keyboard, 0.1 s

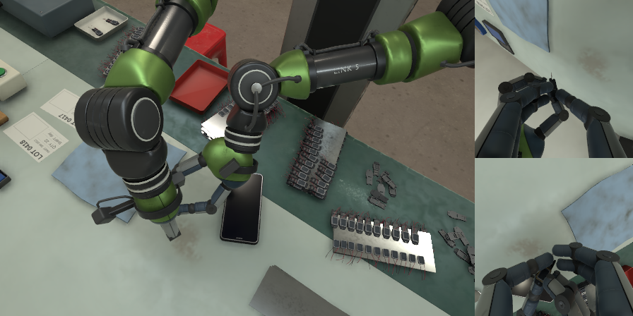R -94 539 235, -11 97 21, -56 -23 80, 0, tips 0 -9 128, 12 7 130, -12 10 130. L -57 518 239, -72 56 -41, 70 55 -46, 6, tips 0 11 145, 12 -10 146, -12 -13 146. Camera 621, 7 84 54, 100 -9 0

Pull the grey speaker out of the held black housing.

R> x1 index 0 -1 0 L> d4 r3 thumb 0 1 0
